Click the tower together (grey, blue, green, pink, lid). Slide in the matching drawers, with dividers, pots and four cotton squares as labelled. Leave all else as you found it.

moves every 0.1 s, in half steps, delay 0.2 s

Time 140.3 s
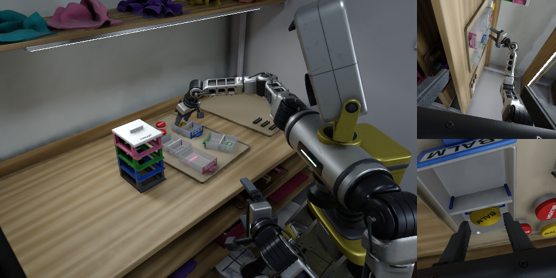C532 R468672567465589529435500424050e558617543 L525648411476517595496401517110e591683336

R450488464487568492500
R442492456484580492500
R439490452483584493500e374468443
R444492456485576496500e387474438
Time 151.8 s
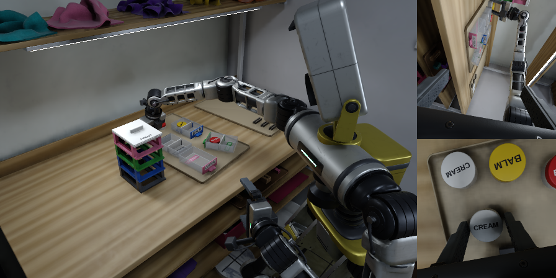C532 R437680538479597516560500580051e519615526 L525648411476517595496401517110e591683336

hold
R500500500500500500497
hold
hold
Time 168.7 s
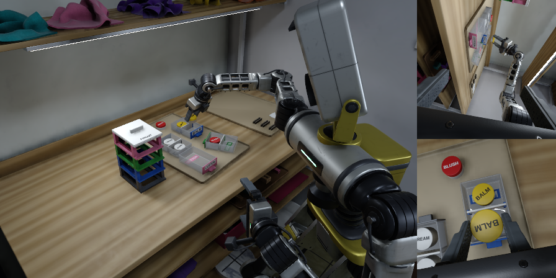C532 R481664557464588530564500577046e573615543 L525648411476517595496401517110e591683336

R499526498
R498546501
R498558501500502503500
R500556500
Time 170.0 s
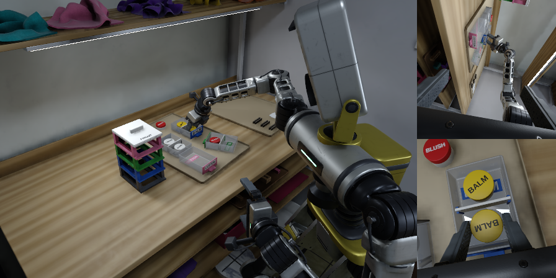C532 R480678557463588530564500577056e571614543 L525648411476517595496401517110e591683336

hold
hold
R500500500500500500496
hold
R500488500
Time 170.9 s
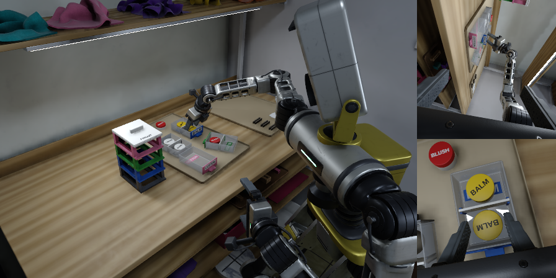C532 R480672557463588529563500578052e572615543 L525648411476517595496401517110e591683336

R449472514500472500500
R419494523500468500506
R391500533500460500500
R386500536502458499500
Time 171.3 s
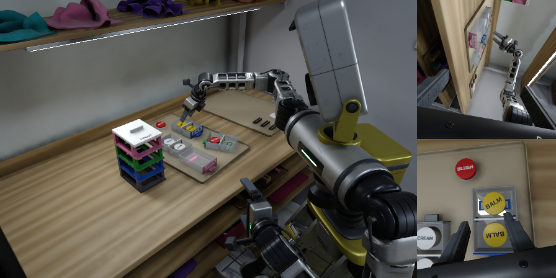C532 R470664560457588521545501589058e565614543 L525648411476517595496401517110e591683336

R394500534502462499500
R414500527500468500500
R441500517501478502500
R466500511503488500500
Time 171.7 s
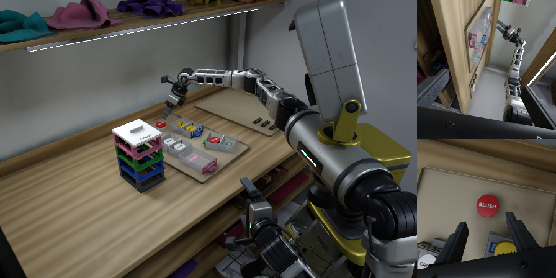C532 R448664567454589508518501598058e541613539 L525648411476517595496401517110e591683336

hold
hold
hold
hold
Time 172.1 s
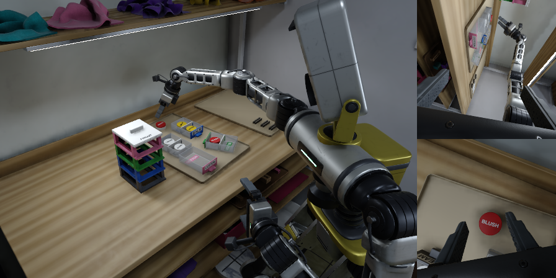C532 R444664568454588506513500599058e535613537 L525648411476517595496401517110e591683336

hold
hold
R501502502
hold
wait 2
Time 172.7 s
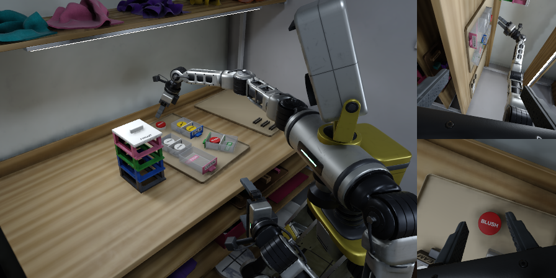C532 R444665569454588506513500599058e535613537 L525648411476517595496401517110e591683336

R498518501
R497538500498498501500
R497554500
R500556500
R499548498
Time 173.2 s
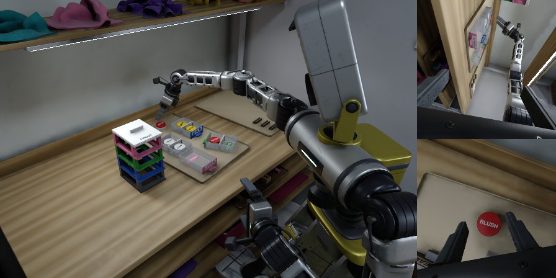C532 R443670569453588506512500599058e534614536 L525648411476517595496401517110e591683336

R500534500
R500518500
hold
hold
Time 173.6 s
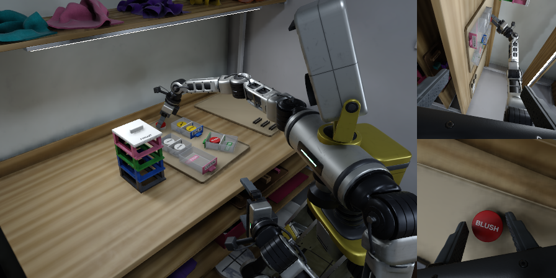C532 R443679569453588505512500599058e533616535 L525648411476517595496401517110e591683336

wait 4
R500498500
hold
hold
hold
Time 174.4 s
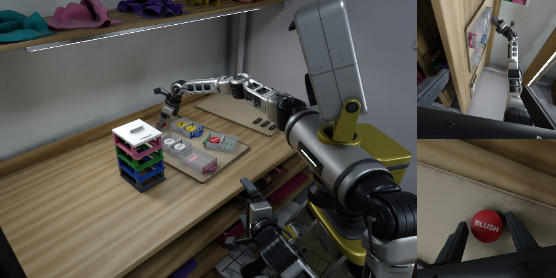C532 R443679569453588505512500599058e533616535 L525648411476517595496401517110e591683336

R500500500500500500497
R500500500500500500496
hold
R500500500500500500497
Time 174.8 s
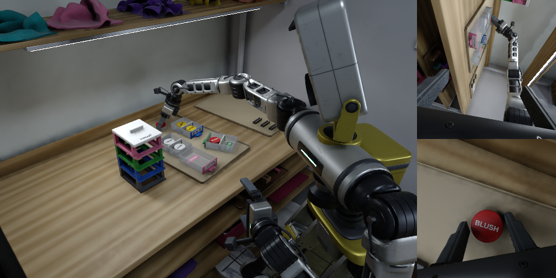C532 R443679569453588505512500599054e533616535 L525648411476517595496401517110e591683336

hold
R500500500500500500497
hold
R500500500500500500497
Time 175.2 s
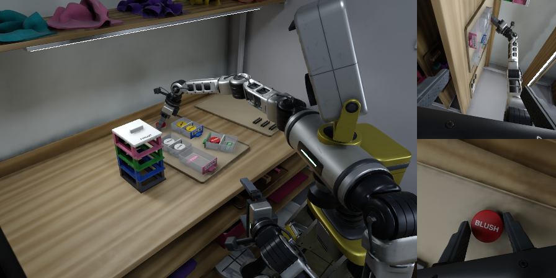C532 R443679569453588505512500599048e533616535 L525648411476517595496401517110e591683336

hold
hold
R500492500
R500476497
R505456479500490500500
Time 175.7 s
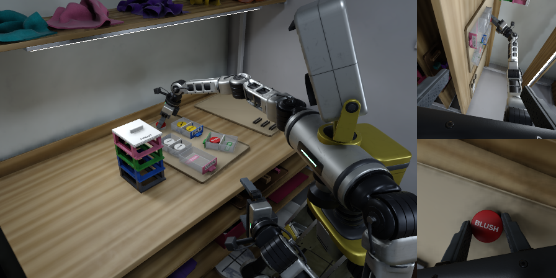C532 R443679569453588505512500599046e533616535 L525648411476517595496401517110e591683336

R511442450500478500500
R514444426500468500500
R518460414500466500500
R521478402500464500500
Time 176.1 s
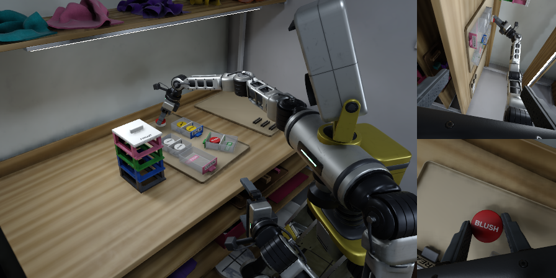C532 R445669561453588501502500600046e540613539 L525648411476517595496401517110e591683336

R525490389500460500500
R523498391500462500500
R519502408499468498500
R513502439499478498500
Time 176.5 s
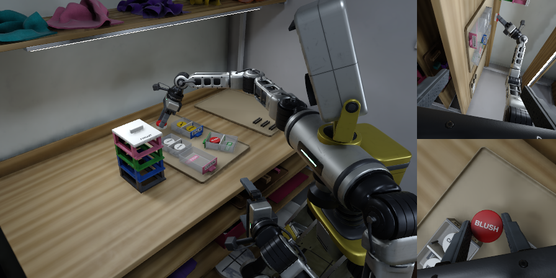C532 R449665540454588488474499597046e547613541 L525648411476517595496401517110e591683336

R508500470
R503500490
R500500497498498501500
hold
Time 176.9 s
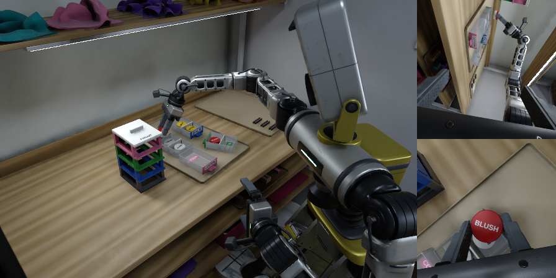C532 R452665529457588483462500592046e548613541 L525648411476517595496401517110e591683336

hold
B500500499
B500500493
B500500483
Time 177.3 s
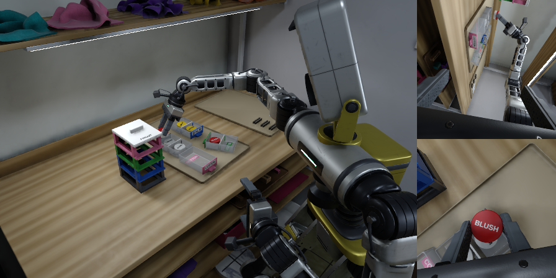C532 R452665529456588482461500592046e548613541 L525648411476517595496401517110e591683336

B500500470
R501500502500502500500 B500500458
R502500503 B500500447
L501500502 B500500438
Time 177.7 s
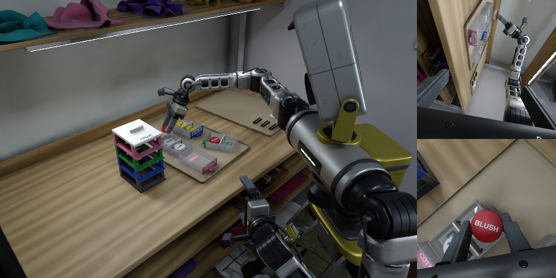C532 R459665537455588485467500595046e558613544 L525648415482517597497401517110e584683336

R501500502 B500500431
B500500427
R501500502 B500500424
B500500423
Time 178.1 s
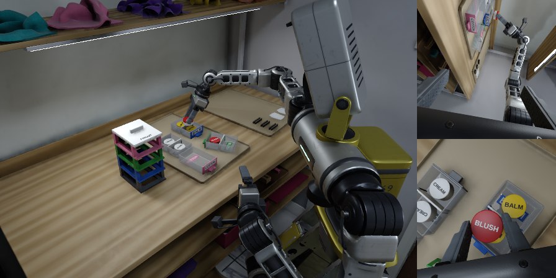C532 R485665561453588494487500599046e584613548 L526648428501517598500401517110e568683340

B500500424
B500500428
B500500433
B500500441
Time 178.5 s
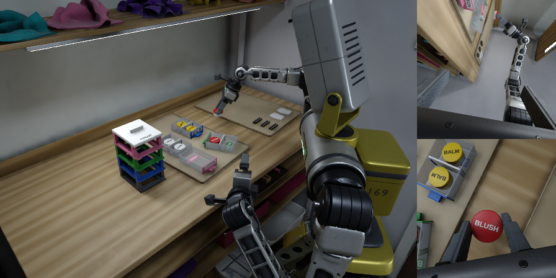C532 R520665582453588504509500600046e614613547 L530648443523517596504401517110e551683347

R499500498 B500500450
B500500461
R497500500 B500500473
B500500486
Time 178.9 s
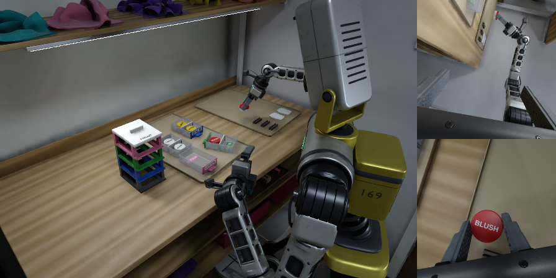C532 R549665591454588512526500597046e634613542 L535648453539517591507401516110e540683354

R496500501 L499500498
R497500500
hold
hold
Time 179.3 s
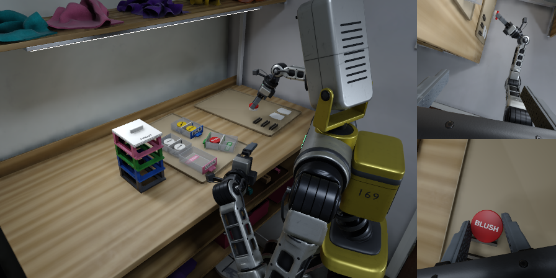C532 R555665593455588514530500596046e636613541 L536648455542517589508401516110e539683355

hold
R492500486
R484498467
R468496437
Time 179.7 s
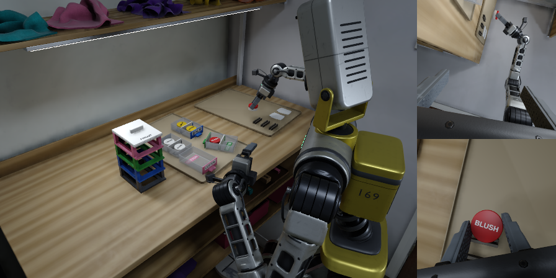C532 R554665592455588514530500596046e637613541 L536648455542517589508401516110e539683355

R455496412
R445498392
R441496382
R439496379
